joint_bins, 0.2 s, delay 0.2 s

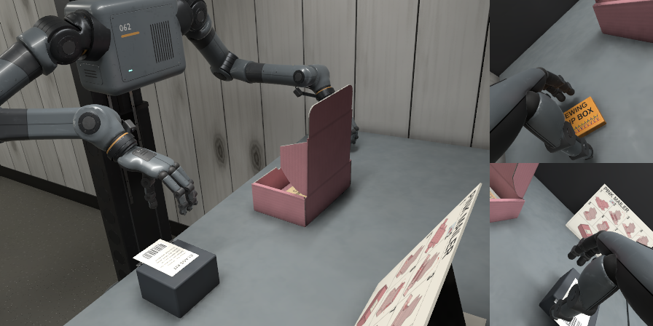R joints -16 68 -8 133 38 -45 29, 483 -290 158, 15 5 -99, 94 30 16, 78, tips 17 -1 124, 28 94 125, 6 94 125, -17 94 121. L joints -15 40 5 108 52 -56 -11, 473 416 33, 1 -9 -100, -98 21 -3, 84, tips 17 4 124, 28 -96 125, 6 -97 124, -17 -97 121. Torso joints 693. Base. Camera 1158 -808 627, -60 68 -43, 77 63 -8

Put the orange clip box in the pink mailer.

128 128 128 128 128 128 128 209 128 128 128 128 128 128 128 128 128 128 128 128 129 127 127 125 128 130 127 223 128 128 128 128 128 128 128 128 128 128 128 128 128 128 128 128
